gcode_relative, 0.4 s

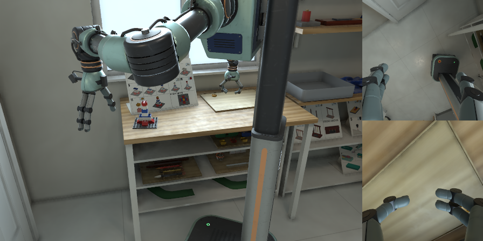R 178 -644 72, 0 0 -100, 100 3 0, 43, tips 0 -31 130, 12 29 130, -12 29 131. L 368 396 335, 0 0 -100, 0 -100 0, 126, tips 0 75 145, 12 -74 147, -12 -74 147. Base. Camera -176 1081 717, 33 -84 -43, -93 -37 -1

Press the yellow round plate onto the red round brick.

T1 G91 G1 X-0.6 Y0.7 Z0.5 A-0.1 B0.1 C0.0 S43.6
T2 G91 G1 X-0.3 Y0.4 Z0.0 A-0.2 B0.1 C0.0 S126.1
M100 (base) -27.9 -62.9 6.9
